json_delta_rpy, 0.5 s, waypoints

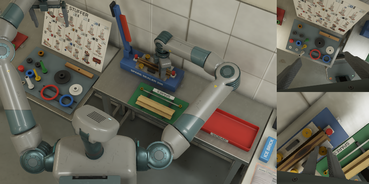R 596 -281 904, 0 0 -100, -98 -21 0, 24. L 682 230 1192, 0 0 -100, 0 -100 0, 128. Base. Camera -488 -181 2447, 53 1 -85, 0 -100 -2

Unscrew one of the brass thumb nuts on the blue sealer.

{"right": {"position": {"x": 0.2, "y": 1.4, "z": -1.1}, "rotation": {"roll": 0.0, "pitch": -0.1, "yaw": 73.4}, "grip": 0.13}, "left": {"position": {"x": -0.1, "y": 0.2, "z": 0.1}, "rotation": {"roll": 0.0, "pitch": -0.1, "yaw": 0.0}}, "base": {"forward": -0.2, "left": 0.0, "turn_left": 0.0}}
